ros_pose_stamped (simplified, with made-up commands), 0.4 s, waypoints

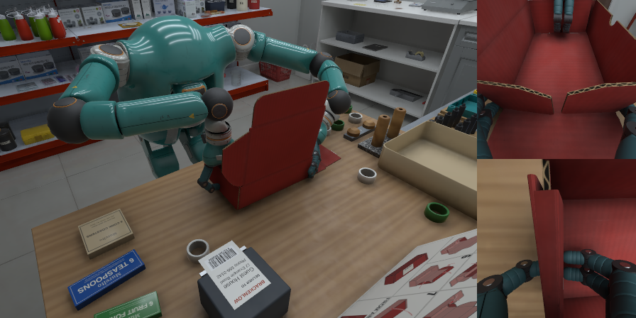R 512 -124 829, 0 0 -100, -1 100 0, 13, tips 0 -16 129, 12 15 129, -12 14 130. L 516 106 823, 1 -83 -56, -100 -1 0, 126, tips 0 91 135, 12 -91 136, -12 -85 139. Base. Camera 1023 -424 1335, -67 47 -58, 58 82 -2
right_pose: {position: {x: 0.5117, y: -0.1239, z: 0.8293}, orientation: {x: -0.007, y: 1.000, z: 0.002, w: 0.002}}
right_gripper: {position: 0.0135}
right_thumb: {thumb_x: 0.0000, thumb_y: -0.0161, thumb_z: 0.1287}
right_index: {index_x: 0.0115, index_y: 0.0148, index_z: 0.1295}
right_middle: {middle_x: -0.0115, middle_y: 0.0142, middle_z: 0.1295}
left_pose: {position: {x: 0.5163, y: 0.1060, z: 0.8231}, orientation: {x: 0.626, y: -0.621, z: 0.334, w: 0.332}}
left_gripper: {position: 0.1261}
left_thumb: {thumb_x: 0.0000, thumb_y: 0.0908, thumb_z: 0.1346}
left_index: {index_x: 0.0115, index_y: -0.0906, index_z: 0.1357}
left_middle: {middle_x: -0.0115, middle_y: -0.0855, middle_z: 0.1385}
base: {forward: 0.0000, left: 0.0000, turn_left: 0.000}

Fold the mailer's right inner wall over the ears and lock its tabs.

right_pose: {position: {x: 0.5112, y: -0.1216, z: 0.8329}, orientation: {x: -0.008, y: 1.000, z: 0.003, w: 0.003}}
right_gripper: {position: 0.0000}
right_thumb: {thumb_x: 0.0000, thumb_y: -0.0036, thumb_z: 0.1218}
right_index: {index_x: 0.0115, index_y: 0.0057, index_z: 0.1248}
right_middle: {middle_x: -0.0115, middle_y: 0.0064, middle_z: 0.1265}
left_pose: {position: {x: 0.5160, y: 0.1050, z: 0.8226}, orientation: {x: 0.626, y: -0.622, z: 0.334, w: 0.332}}
left_thumb: {thumb_x: 0.0000, thumb_y: 0.0851, thumb_z: 0.1385}
left_index: {index_x: 0.0115, index_y: -0.0837, index_z: 0.1397}
left_middle: {middle_x: -0.0115, middle_y: -0.0831, middle_z: 0.1400}
base: {forward: 0.0000, left: 0.0001, turn_left: 0.000}
